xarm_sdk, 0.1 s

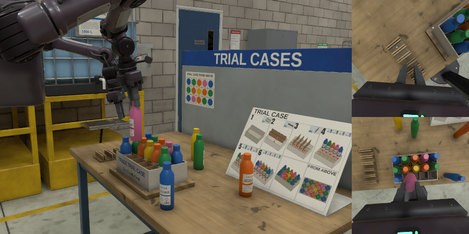R 453 64 1120, 20 2 -98, 14 -99 0, 25. L 487 358 1017, 17 -12 -98, -57 -82 0, 18. Base. Camera 73 -1027 1290, 44 88 -19, 89 -45 1
right.set_servo_cartesian([452.6, 64.3, 1120.5, 179.8, -11.8, 7.9])
right.set_gripper_position(195)
left.set_servo_cartesian([487.3, 357.8, 1017.5, -179.9, -12.0, -34.5])
left.set_gripper_position(139)
base.move(0.0, 0.0, 0.0)

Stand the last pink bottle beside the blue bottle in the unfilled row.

right.set_servo_cartesian([441.7, 86.5, 1099.8, 179.9, -11.9, 8.0])
right.set_gripper_position(157)
left.set_servo_cartesian([487.1, 357.8, 1017.3, -180.0, -12.0, -34.6])
base.move(-0.2, 0.0, 0.0)
